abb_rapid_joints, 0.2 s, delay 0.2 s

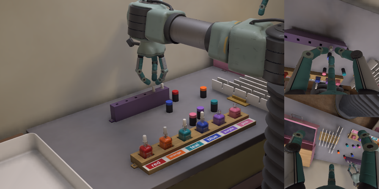R joints 109 32 -80 106 -116 131 121, 433 -130 300, 0 0 -100, 0 100 0, 142, tips 0 -82 147, 71 41 147, -71 41 147. L joints 93 25 -102 57 -112 100 -34, 640 228 95, 0 0 -100, 83 -56 0, 20, tips 0 18 146, 16 -9 146, -16 -9 146. Torso joints 305. Base. Camera -531 749 616, 85 -34 -41, -40 -91 -6
T_ROB_R: MoveAbsJ [108.8,32.2,-79.7,106.3,-116.5,131.4,120.5], vmax, fine, tool0;
T_ROB_R: g_MoveTo 142.1;
T_ROB_R: Set_thumb [0.0,-81.8,146.7];
T_ROB_R: Set_index [70.7,40.8,146.7];
T_ROB_R: Set_middle [-70.7,40.8,146.7];
T_ROB_L: MoveAbsJ [93.5,25.2,-101.8,57.0,-112.4,99.8,-33.8], vmax, fine, tool0;
T_ROB_L: g_MoveTo 20.4;
T_ROB_L: Set_thumb [0.0,18.3,146.5];
T_ROB_L: Set_index [15.7,-9.2,146.3];
T_ROB_L: Set_middle [-15.5,-9.4,146.2];
Set_torso [305.0];
Set_base [0.0,0.0,0.0];

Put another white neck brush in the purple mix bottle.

T_ROB_L: MoveAbsJ [91.0,25.0,-101.5,56.3,-112.7,97.5,-33.0], vmax, fine, tool0;
T_ROB_L: g_MoveTo 20.6;
T_ROB_L: Set_thumb [0.0,18.1,146.4];
T_ROB_L: Set_index [15.0,-8.5,146.3];
T_ROB_L: Set_middle [-15.6,-9.6,146.1];
Set_base [0.1,0.0,0.0];
